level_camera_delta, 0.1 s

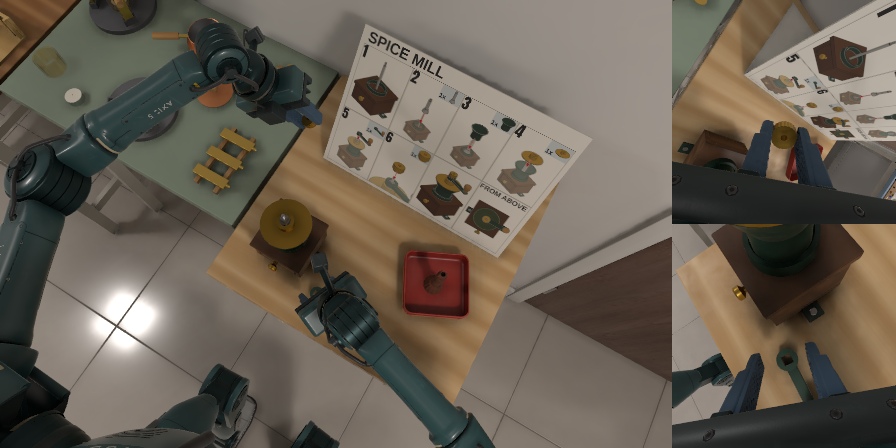R -39 875 162, -30 87 39, 79 0 61, 46. L -51 706 428, 50 86 4, 86 -50 -10, 25. Base. Camera 927, 0 95 32, 100 0 0

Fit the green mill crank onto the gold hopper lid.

R500508500 L500500500500500500491 B500500500
